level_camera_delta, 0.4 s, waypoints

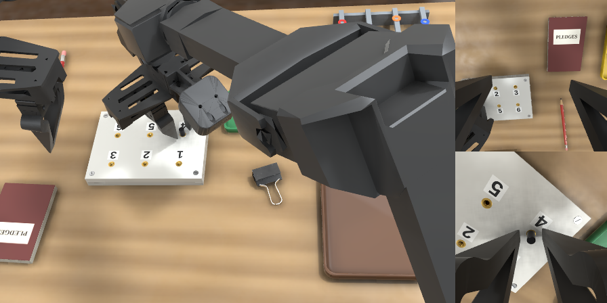R -120 561 440, 2 100 -1, 79 -1 61, 19. L -256 423 336, 0 100 0, -98 0 20, 66. Camera 592, -9 81 58, 99 11 0

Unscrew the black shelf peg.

R500502500500500500489 L500500500500500500500
